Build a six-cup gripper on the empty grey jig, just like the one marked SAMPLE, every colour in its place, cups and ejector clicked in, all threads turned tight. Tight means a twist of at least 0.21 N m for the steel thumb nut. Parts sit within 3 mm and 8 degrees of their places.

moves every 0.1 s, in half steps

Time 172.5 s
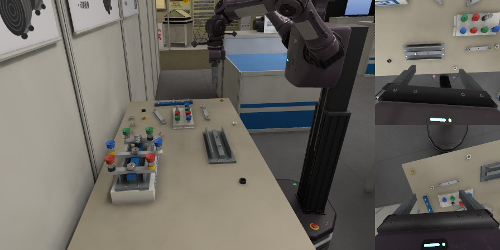C526 R540581615500600500492500400110e604499655 L527581529500600500508500600110e586501481

R502498500 L502498500
R502494500 L502494500
R504482501e494484497 L504482501e495484505
R504464499e494466497 L504464501e495466503
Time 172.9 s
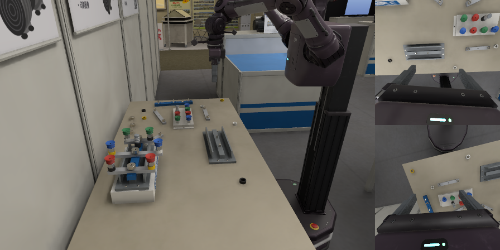C526 R540578615500600500492500400110e604497655 L527578529500600500508500600110e586499482

R504452499e495456495 L504450499e497456506
R504446501e497456493 L504446499e499456508
R502450500e497458493 L502450500e497458508
R502458500e495460495 L502458500e495462505
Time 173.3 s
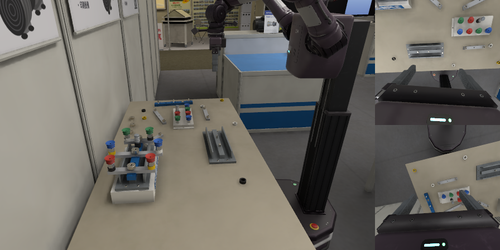C526 R540567615500600500492500400110e604487655 L527567529500600500508500600110e586489482

R502462500e493462495 L502462498e493462505
R502466500e492464497 L502468498e493464503
R502478498e492472499 L502480500e491474503
L504492501
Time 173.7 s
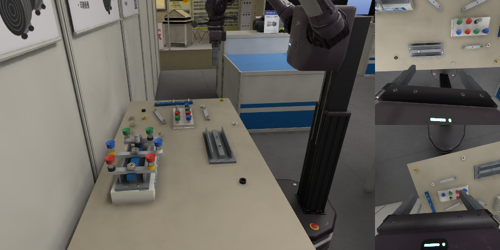C526 R540561615500600500492500400110e604479655 L527561529500600500508500600110e586481482

hold
hold
hold
R504498501
B501501504
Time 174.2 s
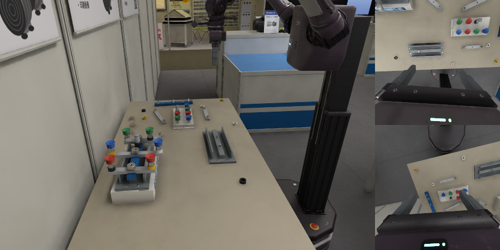C526 R540561615500600500492500400110e604479655 L527561529500600500508500600110e586481481

B504502514
B509504528
B514506542
B517509554
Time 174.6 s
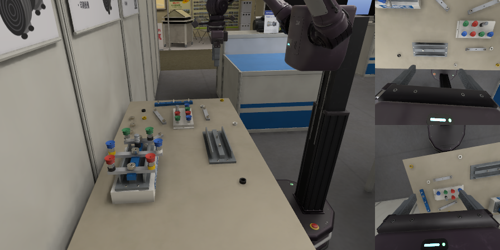C526 R533561605500600500500500400110e593479649 L527561518500600499500501600110e588481475

B519511564
B521512569
B522512571
B521511569
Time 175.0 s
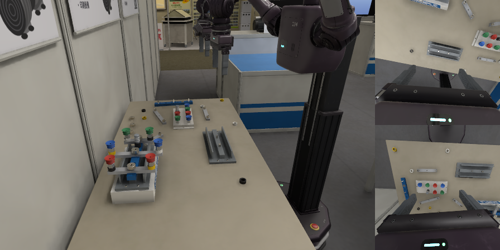C526 R517561572500600500520500402110e567479629 L529561486500600500480500598110e599481457

B519510564
B517509556
B514507546
B510505534
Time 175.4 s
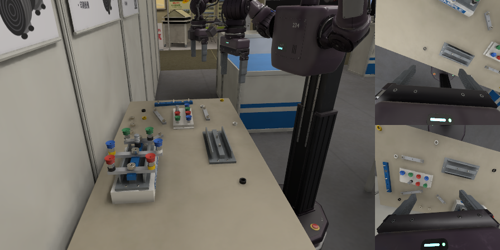C526 R510561544500600500537500407110e549479609 L536561461500600500463500593110e610481445

B506503519
hold
hold
hold
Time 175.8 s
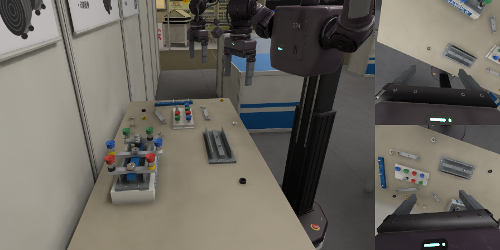C526 R509561538500600500540500408110e546479605 L539561457500600500460500592110e613481443

hold
hold
hold
hold
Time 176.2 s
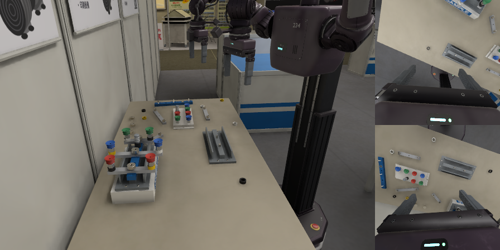C526 R509561539500600500540500408110e546479605 L538561457500600500460500592110e612481443

hold
hold
hold
R498510516500500500460 L514512490
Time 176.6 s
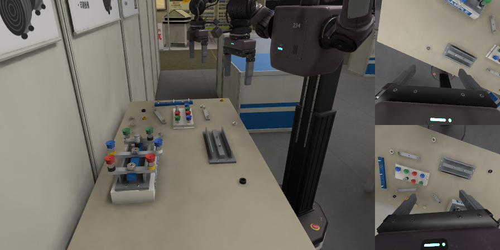C526 R509561539500600500540500408110e546479605 L538561457500600500460500592110e613481443

R491524535500500500460 L526528474500502500500
R483542558500502500460 L543550456500512500500
R476554577500504500500 L559566442500522500500
R472562589500506500500 L568574436500528500500e550532453
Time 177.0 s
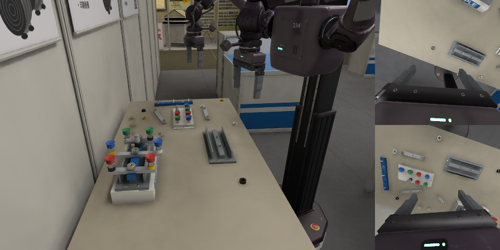C526 R505570550501600500539500408097e544484614 L547572448500600500468500595110e620486434

R472566593500508500460e487550559 L569576434500530500500e550542453
R471568595500508502460 L569576434500532502500e550556449
R469568594502508502500e492560555 L567578431500532500500e554568450
R469566594502510500500e494560550 L567578431500530500500e553576456
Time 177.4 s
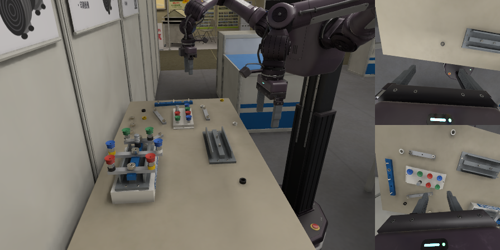C526 R498585571500600500533500406043e543496628 L562589433500600500492500600110e633498423

R469566594500510500500e499564548 L567576433498530500500e554572464
R470566592500508502500e501562545 L559568442498526500500e546564475
R469568594500508502500e502562539 L547560455500520500500e537556483
R469566594500510500500e503562533 L533546471e522542489
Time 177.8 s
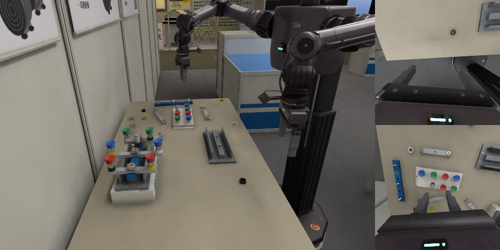C526 R491600591500600499527499404043e544510639 L574605420500600501511499599110e645513417

R469566594502510500500e504562527 L519532485498504500500
R469568594502508500500e505548519 L507516493
R469568594500508502500e502538510
R467566594500510502500e499536506 L502498500
